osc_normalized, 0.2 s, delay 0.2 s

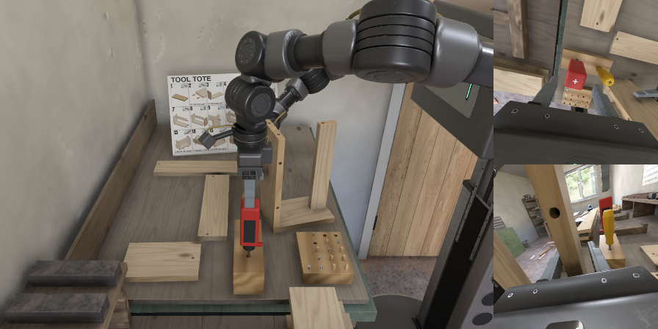R 542 -51 176, -22 98 0, 98 22 -1, 46. L 617 177 275, 0 -1 -100, -5 -100 1, 64. Base. Camera 663 853 741, -5 -86 -51, -100 6 1

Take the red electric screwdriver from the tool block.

[0.000, 0.002, 0.000, 0.000, 0.000, 0.000, 0.17, 0.000, 0.000, 0.000, 0.000, 0.000, 0.000, -0.17, 0.000, 0.000, 0.000]
